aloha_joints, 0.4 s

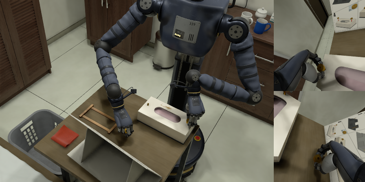R joints 34 36 -56 91 58 -49 -18, 512 -108 818, 0 0 -100, 55 84 0, 22, tips 15 27 124, 24 65 125, 6 63 125, -10 40 61, -21 40 56. L joints 17 34 -60 132 -6 -114 93, 357 162 891, 0 0 -100, -81 -58 0, 23, tips 14 -27 124, 23 -65 126, 6 -65 125, -10 -43 56, -22 -42 51. Torso joints 778. Base. Camera 1347 292 1974, -67 -29 -69, -44 90 5
[0.293, 0.599, -1.052, 2.311, -0.104, -1.994, 1.629, 0.24, 0.014, -0.027, 0.124, 0.023, -0.065, 0.126, 0.006, -0.065, 0.125, -0.010, -0.043, 0.056, -0.022, -0.042, 0.051, 0.590, 0.622, -0.984, 1.580, 1.014, -0.860, -0.314, 0.23, 0.015, 0.027, 0.124, 0.024, 0.065, 0.125, 0.006, 0.063, 0.125, -0.010, 0.040, 0.061, -0.021, 0.040, 0.056, 0.778, 0.000, 0.000, 0.000]

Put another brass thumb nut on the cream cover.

[0.293, 0.599, -1.052, 2.312, -0.104, -1.995, 1.629, 0.08, 0.016, -0.038, 0.121, 0.023, -0.059, 0.124, 0.007, -0.061, 0.124, -0.010, -0.043, 0.055, -0.022, -0.042, 0.051, 0.757, 0.675, -0.980, 1.669, 1.357, -1.104, -0.678, 0.08, 0.016, 0.037, 0.122, 0.023, 0.058, 0.123, 0.006, 0.059, 0.123, -0.010, 0.041, 0.058, -0.021, 0.041, 0.053, 0.778, 0.000, 0.000, 0.000]
